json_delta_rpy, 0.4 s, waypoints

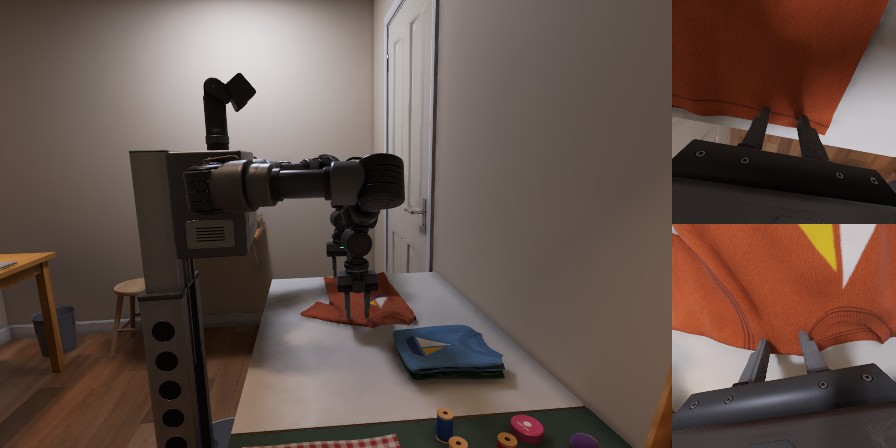R 423 -149 26, 0 0 -100, 100 -5 0, 41. L 434 222 26, -1 0 -100, -100 5 1, 39. Base. Camera 240 -1125 468, 13 98 -18, 99 -13 -2

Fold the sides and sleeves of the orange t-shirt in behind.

{"right": {"position": {"x": 0.3, "y": 0.2, "z": -7.9}, "rotation": {"roll": 0.0, "pitch": -0.1, "yaw": 0.0}}, "left": {"position": {"x": -0.2, "y": -0.6, "z": -7.8}, "rotation": {"roll": 0.0, "pitch": -0.1, "yaw": 0.0}}}
